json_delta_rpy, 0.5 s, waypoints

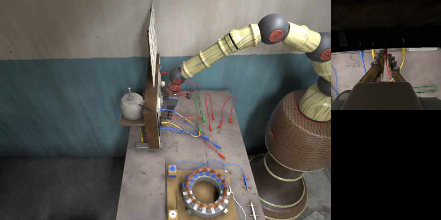R 791 -25 83, 19 -1 -98, -1 -100 1, 9. Base. Camera 764 782 984, 3 -68 -73, -100 -1 -3

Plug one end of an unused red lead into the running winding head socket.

{"arm": {"position": {"x": 13.8, "y": 0.0, "z": 1.9}, "rotation": {"roll": 0.0, "pitch": -0.9, "yaw": -0.3}, "grip": 0.00}, "base": {"forward": 0.2, "left": 0.0, "turn_left": 0.0}}
